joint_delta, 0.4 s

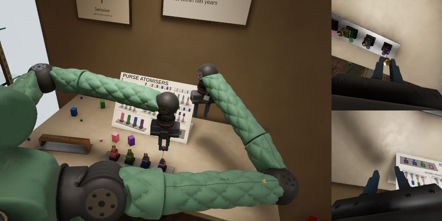R joints -24 82 46 115 92 -112 20, 529 -664 1032, 0 0 -100, 0 100 0, 40. L joints 102 -22 -87 95 -79 88 103, 361 -463 993, 0 0 -100, -24 -97 0, 16. Torso joints 564. Base. Camera -342 -317 1638, 82 -17 -54, -16 -99 6

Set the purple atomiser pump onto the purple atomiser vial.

L495500492502495494500492 B500500500
